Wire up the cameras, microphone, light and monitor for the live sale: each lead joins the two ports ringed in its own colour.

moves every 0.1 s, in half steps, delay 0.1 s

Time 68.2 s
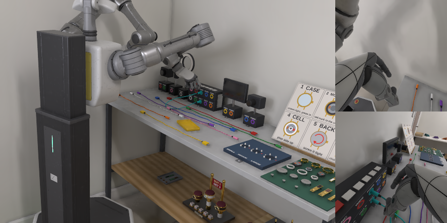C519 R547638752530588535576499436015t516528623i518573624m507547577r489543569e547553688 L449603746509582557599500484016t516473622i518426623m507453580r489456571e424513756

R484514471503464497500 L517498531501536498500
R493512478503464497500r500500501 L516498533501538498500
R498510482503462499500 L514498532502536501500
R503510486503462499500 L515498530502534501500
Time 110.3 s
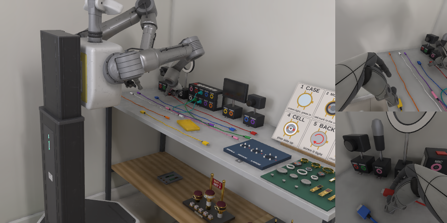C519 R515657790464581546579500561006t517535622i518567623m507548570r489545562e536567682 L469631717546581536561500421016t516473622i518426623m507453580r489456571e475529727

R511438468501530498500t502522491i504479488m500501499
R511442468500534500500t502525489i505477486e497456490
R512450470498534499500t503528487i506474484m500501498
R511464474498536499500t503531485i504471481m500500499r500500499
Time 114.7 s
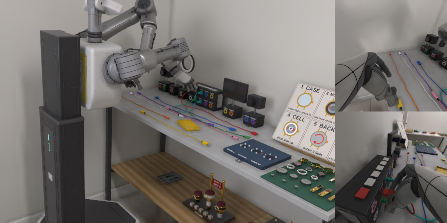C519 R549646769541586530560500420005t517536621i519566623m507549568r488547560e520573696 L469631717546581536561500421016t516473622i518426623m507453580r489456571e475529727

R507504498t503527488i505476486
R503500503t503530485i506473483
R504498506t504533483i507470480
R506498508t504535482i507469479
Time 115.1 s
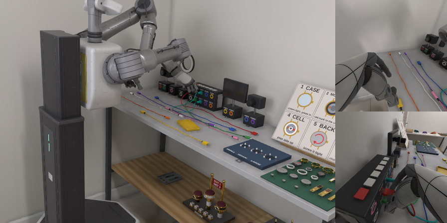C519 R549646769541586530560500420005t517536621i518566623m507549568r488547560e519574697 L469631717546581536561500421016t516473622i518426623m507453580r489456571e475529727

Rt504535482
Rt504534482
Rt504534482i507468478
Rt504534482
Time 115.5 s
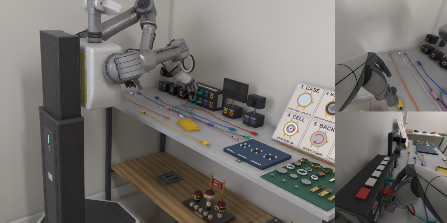C519 R549647770541586530559500420005t517537621i518567623m507549568r488547560e519574697 L469631717546581536561500421016t516473622i518426623m507453580r489456571e475529727

R508500503t504534482
R511500506t504533482
R515500511t504533482
R521500513t504533482
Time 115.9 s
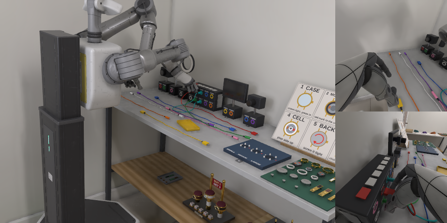C519 R550647771541586530559500420004t518537621i518567623m507549568r488547560e518575698 L469631717546581536561500421016t516473622i518426623m507453580r489456571e475529727

R523500514t504533483
R516500510t504533483
Rt504533483
Rt504533483
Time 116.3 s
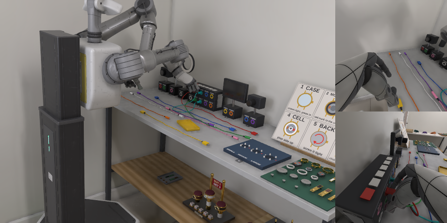C519 R551647772541586530559500420004t518537621i519566622m507549568r488547560e517576698 L469631717546581536561500421016t516473622i518426623m507453580r489456571e475529727

R509498505500500500500t504533483
Rt503526488i506475485
R505498504t501509497i502490496
R503500503t500499500i500500501
R503500503501500498500i500501500
Rt500499500
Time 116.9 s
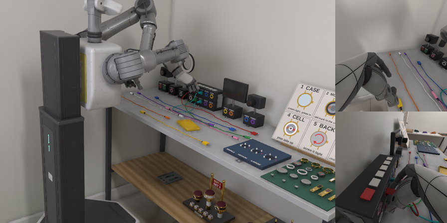C519 R552647772541586530559500420007t517535621i518568623m507549568r488547560e517576698 L469631717546581536561500421016t516473622i518426623m507453580r489456571e475529727

R498500499i500500499
R495498496t500498500i500501500
R489496490503498499500t500497500i500501500
R480494483t500498500i500501500
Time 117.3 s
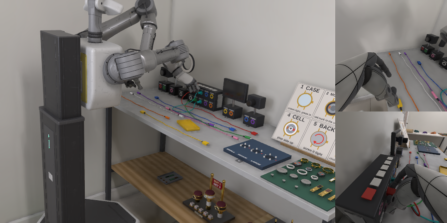C519 R551647772541586531560500420009t517534621i518569623m507549568r488547560e518575698 L469631717546581536561500421016t516473622i518426623m507453580r489456571e475529727

R477494480503498499500
R479496480503498497500
R479496480501496496500
R482496483t500499500m500499504r500498504
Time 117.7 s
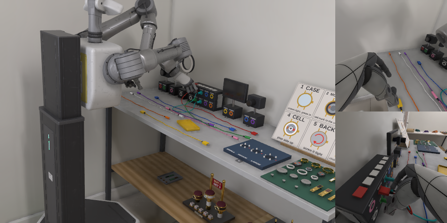C519 R547647768543584533562500421010t517533621i518570623m507549568r488547560e521572695 L469631717546581536561500421016t516473622i518426623m507453580r489456571e475529727

R489498490t500498501i500500501m500498507r500499505
R496498494500500500500i500501501m500498508r501499506
R499498497m500500507r501499506
Rt500499500m499501505r500499505
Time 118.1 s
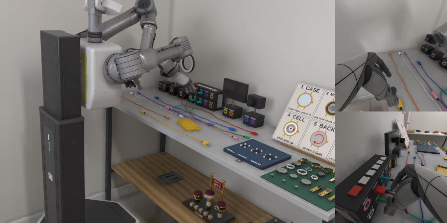C519 R546647767543584534562500422011t516531622i518571624m507546576r489545567e522571695 L469631717546581536561500421016t516473622i518426623m507453580r489456571e475529727

Rt499498500i499502500r500499504 Li500499500
Rt499495500i499505500m500500502
Rt499493500i499506500
Rt499495500
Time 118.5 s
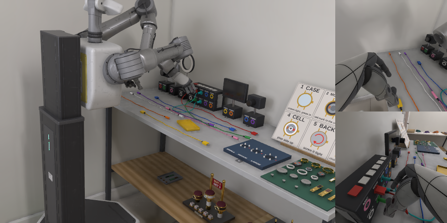C519 R546647767543584533562500421018t516527622i517575624m507547580r489544571e522571695 L469631717546581536561500421017t516473622i518425623m507453580r489456571e475529727

hold
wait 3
R497494497
R489478490
R479458482 L499498497
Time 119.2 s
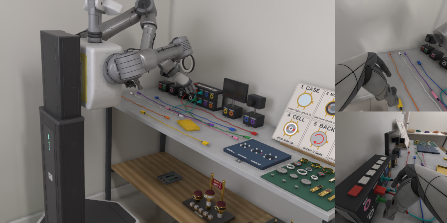C519 R545646767543584533562500421022t515524622i517577624m507547580r489544571e522570694 L469631717546581536561500421017t516473622i518425623m507453580r489456571e475529727

R476442471500498500500
R481436462500494500500 L503498497500502500500
R497428448501486498500 L520498498500510500500
R511420436501478498500 L540498499500520500500
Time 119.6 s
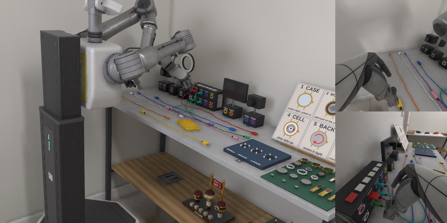C519 R541632759541583536566500425022t515524622i517577624m507547580r489544571e527557687 L471631717547581534559500419017t516473622i518425623m507453580r489456571e475529727

R524416430500474500500 L561498500500528500500
R532414431500472500500 L573498502500534500500
R535414434500472500500 L580498502501538498500
R538414437500472500500 L582498502501540498500
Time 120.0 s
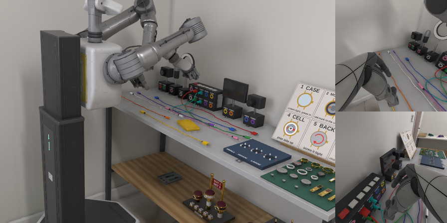C519 R546617747535583544578500438022t515524622i517577624m507547580r489544571e538540667 L484631717552582524542500409017t516473622i518425623m507453580r489456571e473527730

R540414438500472500500 L581498504501540498500e485486518
R540414438501472498500 L581498504501540498500
R538414439501472498500 L582496502501538498500
R538414439503472499500 L581498504500538500500
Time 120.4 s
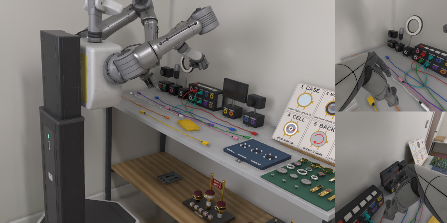C519 R554599734525582551590500456022t515524622i517577624m507547580r489544571e545529641 L502631717557581509515500401017t516473622i518425623m507453580r489456571e470524734

R540414440502472501500 L580498506500540500500
R540414440500472500500 L581498504501540498500
R537416441501474498500 L581498504499540497500e487502532
R534420444503474499500 L581498504499540497500
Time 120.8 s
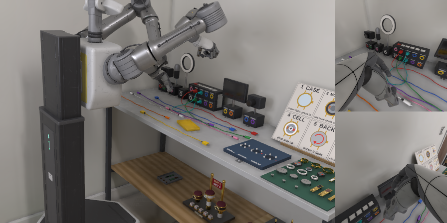C519 R563581721514582556597500475022t515524622i517577624m507547580r489544571e547527613 L520631716557582493487500401017t516473622i518425623m507453580r489456571e467524741

R526434454502478501500 L580496506501538498500
R518452466500484500500 L580498506500538500500
R508472484 L582498507498540499500
L582498507499540497500e497518527
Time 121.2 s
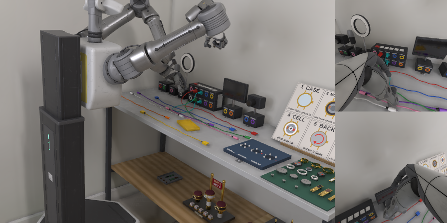C519 R568569712506581558599500489022t515524622i517577624m507547580r489544571e546528599 L539631716552582475457500410017t516473622i518425623m507453580r489456571e465527748

R497498501 L582498507501538498500
L581498504500538500500
L582496502498538499500
L577496503499538497500e518524496
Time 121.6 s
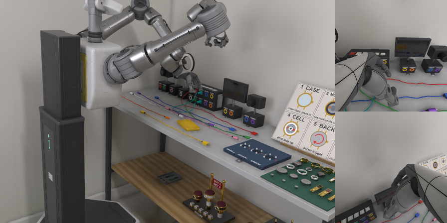C519 R568569712507581558599500489022t515524622i517577624m507547580r489544571e546528599 L555631717544582464436500423017t516473622i518425623m507453580r489456571e467530750

L562498504499530497500
L546496503499522497500
L525496502499512497500
L506496500
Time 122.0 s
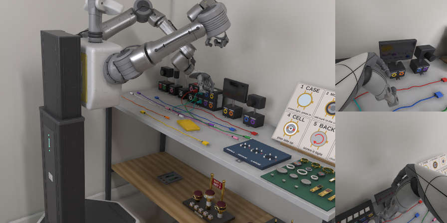C519 R568569712507581558599500489022t515524622i517577624m507547580r489544571e546528599 L567631717536582455422500438017t516473622i518425623m507453580r489456571e470532746

hold
L496498501500500500500
hold
hold
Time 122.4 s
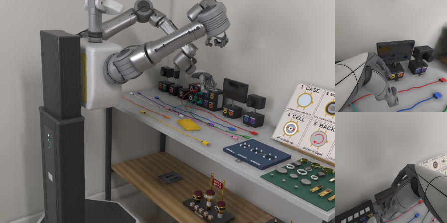C519 R568569712507581558599500489022t515524622i517577624m507547580r489544571e546528599 L567631717536582455422500438017t516473622i518425623m507453580r489456571e470532746

hold
hold
R495496502
L496498501
hold
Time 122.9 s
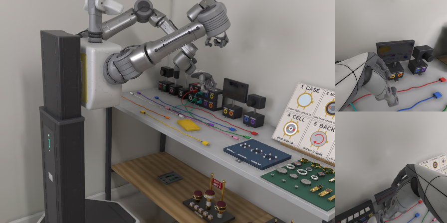C519 R568568712507581558599500489022t515524622i517577624m507547580r489544571e546528600 L567631717536582455422500438017t516473622i518425623m507453580r489456571e470532746

R496498501
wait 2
B500497500
B500490500
B500479501
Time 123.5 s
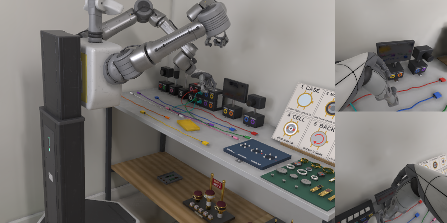C519 R568568712507581558599500489022t515524622i517577624m507547580r489544571e547528598 L568631716536581454422500438017t516473622i518425623m507453580r489456571e471532745

B500467501
B500456500
B500448500
B500442500
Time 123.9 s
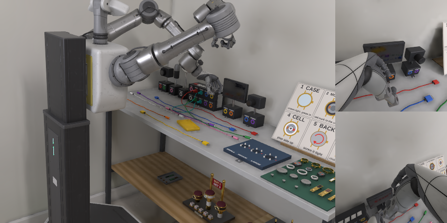C519 R579568698507581558599500489022t515524622i517577624m507547580r489544571e557528585 L579631702536581455422500438017t516473622i518425623m507453580r489456571e481532731

B500438500
B500437500
B500438501
B500440501
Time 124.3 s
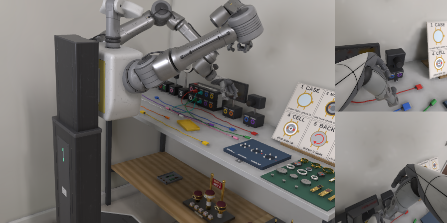C519 R597568674506581558599500489022t515524622i517577624m507547580r489544571e573528564 L597631679536582455422500438017t516473622i518425623m507453580r489456571e497532711

B500445500
L495498502 B500453500
B500462500
B500472500
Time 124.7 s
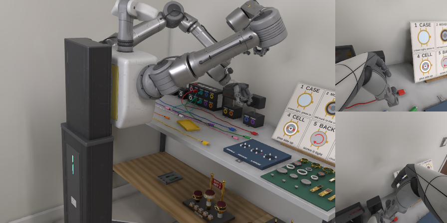C519 R608569661506581558599500489022t515524622i517577624m507547580r489544571e586528549 L608631665536582455422500437017t516473622i518425623m507453580r489456571e510532695

B500484500
hold
hold
hold
